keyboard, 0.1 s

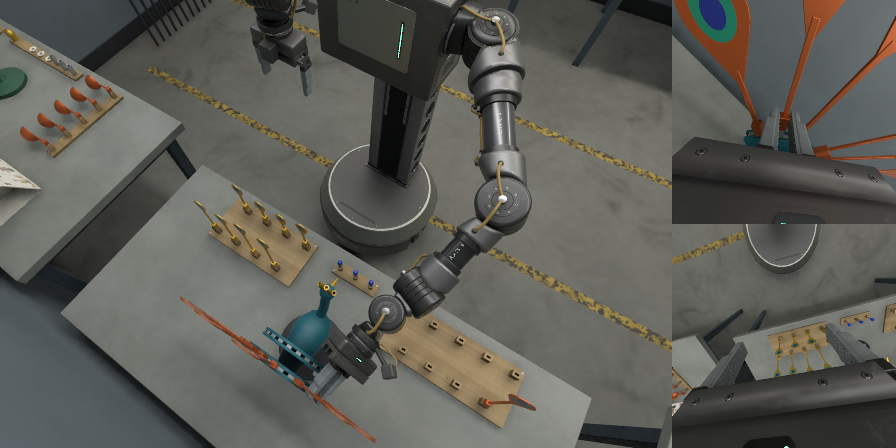R -134 617 667, 0 100 0, 81 0 -59, 110. L -69 803 22, -70 18 -70, -56 -74 37, 13. Base. Camera 1031, -3 90 44, 100 4 0

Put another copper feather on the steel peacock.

L> a3 f3 w2 x5
